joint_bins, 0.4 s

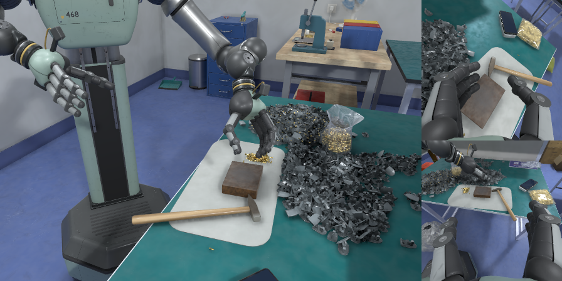R joints 24 37 -15 134 -71 -23 164, 495 -49 252, 49 72 -49, 85 -53 7, 126, tips 0 -75 145, 23 74 147, 0 74 147, -23 74 147. L joints 21 39 -10 103 -56 -41 173, 667 277 125, 72 -22 -66, -11 -97 20, 52, tips 0 39 145, 23 -30 147, 0 -30 147, -23 -30 147. Torso joints 694. Camera 1235 -84 501, -81 36 -47, 40 92 1

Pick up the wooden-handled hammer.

129 128 128 129 127 128 129 255 128 128 128 128 128 128 128 128 128 128 128 128 148 32 187 102 78 23 131 89 128 126 128 128 128 128 128 128 128 128 128 128 127
